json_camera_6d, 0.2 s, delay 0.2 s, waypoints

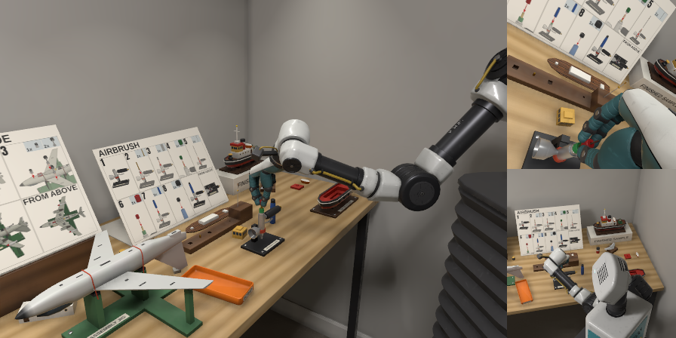R 22 88 1015, 0 95 31, -62 -24 74, 2, tips 16 37 124, 24 53 125, 6 55 126, -9 41 57, -21 41 52. Base. Camera 538, 0 -95 -31
{"arm": {"position": [0.022, 0.088, 1.015], "rotation": [-0.781, 0.194, -0.594, -0.624, -0.237, 0.744], "gripper": 0.002, "thumb": [0.016, 0.037, 0.124], "index": [0.024, 0.053, 0.125], "middle": [0.006, 0.055, 0.126], "ring": [-0.009, 0.041, 0.057], "little": [-0.021, 0.041, 0.052]}, "base": [0.000, 0.000, 0.000]}

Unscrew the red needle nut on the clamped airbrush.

{"arm": {"position": [0.022, 0.088, 1.016], "rotation": [-0.364, 0.286, -0.887, -0.932, -0.111, 0.346], "gripper": 0.000, "thumb": [0.014, 0.049, 0.120], "index": [0.022, 0.049, 0.123], "middle": [0.006, 0.050, 0.123], "ring": [-0.010, 0.042, 0.056], "little": [-0.021, 0.042, 0.051]}, "base": [0.000, 0.000, 0.000]}
